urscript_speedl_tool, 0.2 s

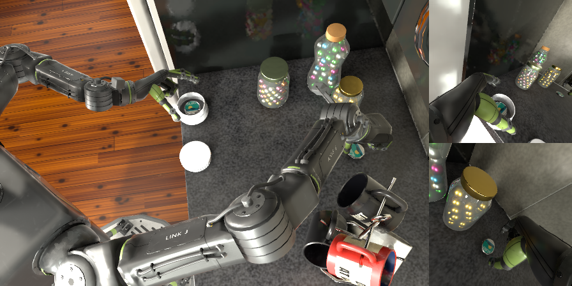R 274 885 416, 2 100 -8, 91 1 41, 44, tips 15 6 125, 15 87 126, 6 44 74, -10 40 66, -21 39 59. L -161 875 565, 80 52 -30, -39 8 -92, 96, tips 15 12 123, 23 -106 124, 6 -106 125, -10 -40 66, -21 -39 60. Camera 942, -9 90 44, 100 9 0

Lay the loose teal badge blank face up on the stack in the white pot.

speedl(in_tool([0.009, -0.002, 0.067, 0.00, 0.00, 0.00]), a=5) # right
rq_move(137) # right
set_thumb([0.000, 0.000, 0.000]) # right
set_index([0.000, 0.000, 0.000]) # right
set_middle([0.000, 0.000, 0.000]) # right
set_ring([0.000, 0.000, 0.000]) # right
set_little([0.000, 0.000, 0.000]) # right
speedl(in_tool([-0.053, 0.004, 0.033, 0.00, 0.00, 0.00]), a=5) # left
rq_move(0) # left
set_thumb([0.000, 0.000, 0.000]) # left
set_index([0.000, 0.000, 0.000]) # left
set_middle([0.000, 0.000, 0.000]) # left
set_ring([0.000, 0.000, 0.000]) # left
set_little([0.000, 0.000, 0.000]) # left
